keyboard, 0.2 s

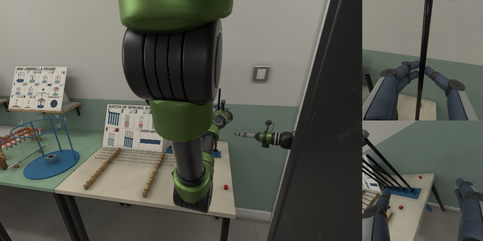R 351 457 826, -32 39 86, 93 30 21, 126, tips 0 -75 146, 12 74 147, -12 74 147. L 204 334 930, 1 0 100, 100 0 -1, 7, tips 0 11 145, 12 -13 147, -12 -13 147. Base. Camera 1364, -1 40 92, 100 2 0

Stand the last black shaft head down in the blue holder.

L> f46 x7
